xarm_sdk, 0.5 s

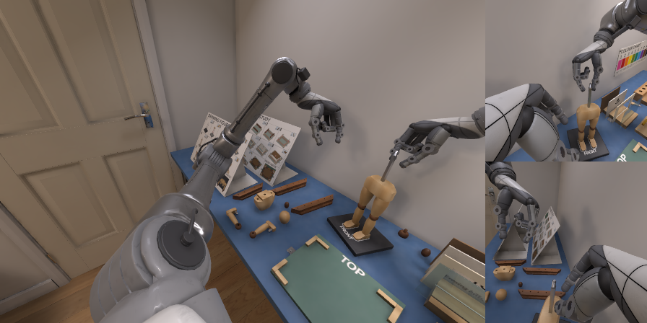R 692 176 303, -36 24 -90, 50 86 3, 7, tips 16 34 135, 17 68 136, 7 47 79, -11 44 70. L 595 330 330, -17 -47 -87, -94 34 0, 26, tips 14 -21 134, 16 -81 136, 7 -47 80, -11 -44 71. Base. Head 55 30. Camera 108 77 540, 49 71 -51, 82 -57 0
right.set_servo_cartesian([691.5, 175.9, 302.8, 178.3, -25.8, 150.4])
right.set_gripper_position(55)
right.move_thumb(15.8, 34.3, 134.7)
right.move_index(16.8, 67.5, 135.5)
right.move_middle(7.1, 47.1, 79.1)
right.move_ring(-10.8, 43.6, 70.5)
left.set_servo_cartesian([594.7, 329.8, 330.4, -179.8, -30.1, -110.0])
left.set_gripper_position(217)
left.move_thumb(13.7, -21.0, 134.1)
left.move_index(16.0, -80.6, 135.6)
left.move_middle(6.5, -46.5, 79.7)
left.move_ring(-10.8, -43.6, 71.1)
base.move(0.0, 0.0, 0.0)
head.move(55.0, 30.1)

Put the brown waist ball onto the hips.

right.set_servo_cartesian([696.8, 109.7, 311.2, 165.9, -27.9, 148.1])
right.set_gripper_position(54)
right.move_thumb(16.3, 34.4, 134.7)
right.move_index(16.7, 67.1, 135.4)
right.move_middle(7.1, 47.3, 79.6)
right.move_ring(-10.7, 43.7, 70.7)
left.set_servo_cartesian([594.6, 329.4, 330.5, -179.8, -30.0, -110.0])
left.move_thumb(13.4, -21.0, 134.0)
left.move_index(15.9, -80.2, 135.6)
left.move_middle(6.3, -47.0, 79.5)
left.move_ring(-11.3, -43.9, 70.3)
base.move(-0.1, 0.0, 0.0)
head.move(54.8, 30.1)
